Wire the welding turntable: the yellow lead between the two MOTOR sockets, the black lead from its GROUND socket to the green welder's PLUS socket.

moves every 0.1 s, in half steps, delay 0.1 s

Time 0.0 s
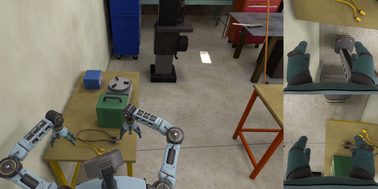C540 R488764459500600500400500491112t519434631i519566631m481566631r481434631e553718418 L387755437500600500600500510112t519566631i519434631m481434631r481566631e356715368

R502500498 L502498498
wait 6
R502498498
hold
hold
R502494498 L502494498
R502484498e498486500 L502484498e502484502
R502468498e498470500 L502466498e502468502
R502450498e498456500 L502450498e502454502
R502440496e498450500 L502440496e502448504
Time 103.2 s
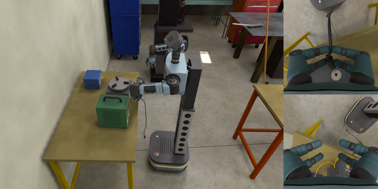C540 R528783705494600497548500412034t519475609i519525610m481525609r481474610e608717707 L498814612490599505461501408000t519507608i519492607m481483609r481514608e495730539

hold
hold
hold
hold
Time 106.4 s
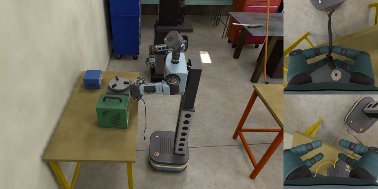C540 R528783705494600497548500412034t519475609i519525610m481525609r481474610e608717707 L498814612490599505461501408000t519507608i519492607m481483609r481514608e495730539

hold
hold
hold
hold
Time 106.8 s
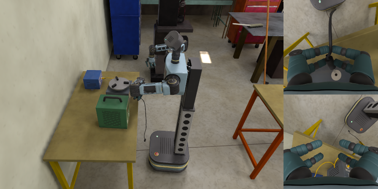C540 R528783705494600497548500412034t519475609i519525610m481525609r481474610e608717707 L498814612490599505461501408000t519507608i519492607m481483609r481514608e495730539

hold
hold
hold
hold
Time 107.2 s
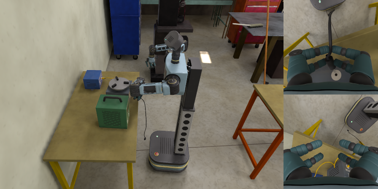C540 R528783705494600497548500412034t519475609i519525610m481525609r481474610e608717707 L498814612490599505461501408000t519507608i519492607m481483609r481514608e495730539

hold
hold
hold
hold
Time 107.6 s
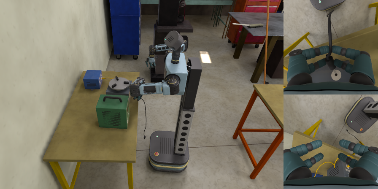C540 R528783705494600497548500412034t519475609i519525610m481525609r481474610e608717707 L498814612490599505461501408000t519507608i519492607m481483609r481514608e495730539

hold
hold
hold
hold
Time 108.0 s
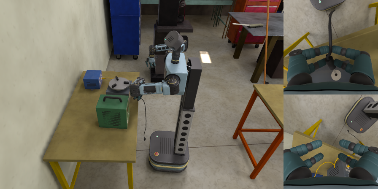C540 R528783705494600497548500412034t519475609i519525610m481525609r481474610e608717707 L498814612490599505461501408000t519507608i519492607m481483609r481514608e495730539

hold
hold
hold
hold
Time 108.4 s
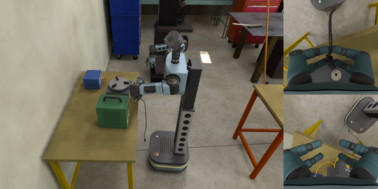C540 R528783705494600497548500412034t519475609i519525610m481525609r481474610e608717707 L498814612490599505461501408000t519507608i519492607m481483609r481514608e495730539

hold
hold
hold
hold
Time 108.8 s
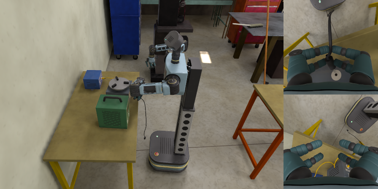C540 R528783705494600497548500412034t519475609i519525610m481525609r481474610e608717707 L498814612490599505461501408000t519507608i519492607m481483609r481514608e495730539

hold
hold
hold
hold
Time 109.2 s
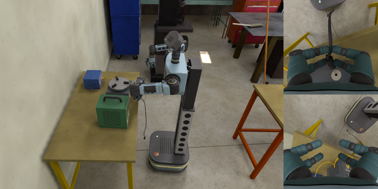C540 R528783705494600497548500412034t519475609i519525610m481525609r481474610e608717707 L498814612490599505461501408000t519507608i519492607m481483609r481514608e495730539

hold
hold
hold
hold
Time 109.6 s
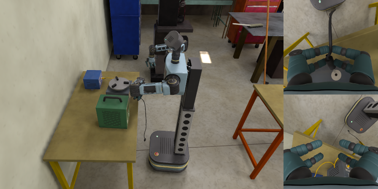C540 R528783705494600497548500412034t519475609i519525610m481525609r481474610e608717707 L498814612490599505461501408000t519507608i519492607m481483609r481514608e495730539

hold
hold
hold
hold
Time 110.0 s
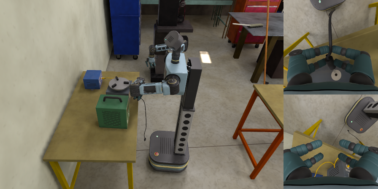C540 R528783705494600497548500412034t519475609i519525610m481525609r481474610e608717707 L498814612490599505461501408000t519507608i519492607m481483609r481514608e495730539

hold
hold
hold
hold
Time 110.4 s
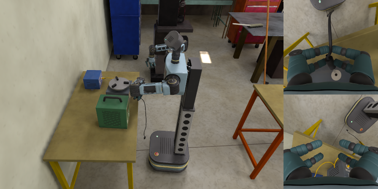C540 R528783705494600497548500412034t519475609i519525610m481525609r481474610e608717707 L498814612490599505461501408000t519507608i519492607m481483609r481514608e495730539

hold
hold
hold
hold
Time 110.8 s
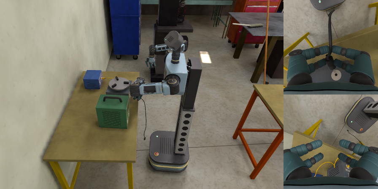C540 R528783705494600497548500412034t519475609i519525610m481525609r481474610e608717707 L498814612490599505461501408000t519507608i519492607m481483609r481514608e495730539

hold
hold
hold
hold
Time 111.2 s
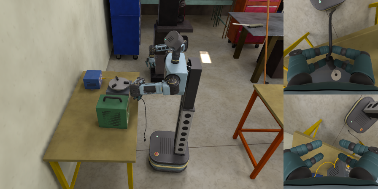C540 R528783705494600497548500412034t519475609i519525610m481525609r481474610e608717707 L498814612490599505461501408000t519507608i519492607m481483609r481514608e495730539

hold
hold
hold
hold
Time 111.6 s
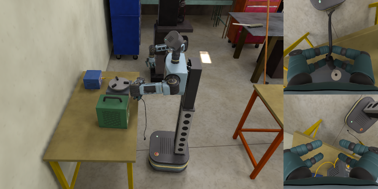C540 R528783705494600497548500412034t519475609i519525610m481525609r481474610e608717707 L498814612490599505461501408000t519507608i519492607m481483609r481514608e495730539

hold
hold
hold
hold
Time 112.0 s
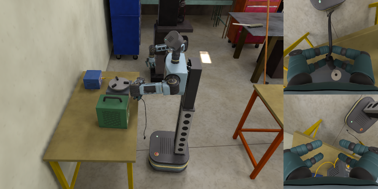C540 R528783705494600497548500412034t519475609i519525610m481525609r481474610e608717707 L498814612490599505461501408000t519507608i519492607m481483609r481514608e495730539

hold
hold
hold
hold
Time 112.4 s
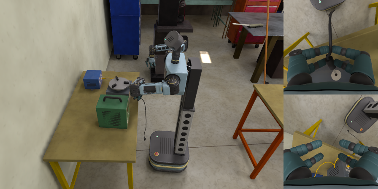C540 R528783705494600497548500412034t519475609i519525610m481525609r481474610e608717707 L498814612490599505461501408000t519507608i519492607m481483609r481514608e495730539

hold
hold
hold
hold
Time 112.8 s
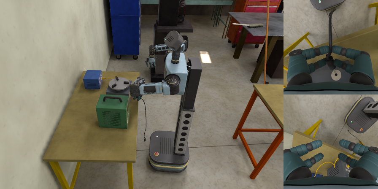C540 R528783705494600497548500412034t519475609i519525610m481525609r481474610e608717707 L498814612490599505461501408000t519507608i519492607m481483609r481514608e495730539

hold
hold
hold
hold
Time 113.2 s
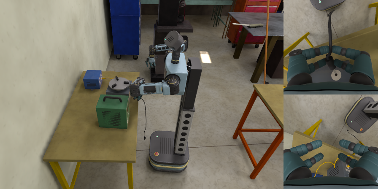C540 R528783705494600497548500412034t519475609i519525610m481525609r481474610e608717707 L498814612490599505461501408000t519507608i519492607m481483609r481514608e495730539

hold
hold
hold
hold
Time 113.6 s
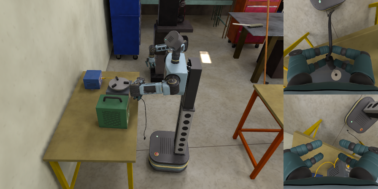C540 R528783705494600497548500412034t519475609i519525610m481525609r481474610e608717707 L498814612490599505461501408000t519507608i519492607m481483609r481514608e495730539

hold
hold
hold
hold
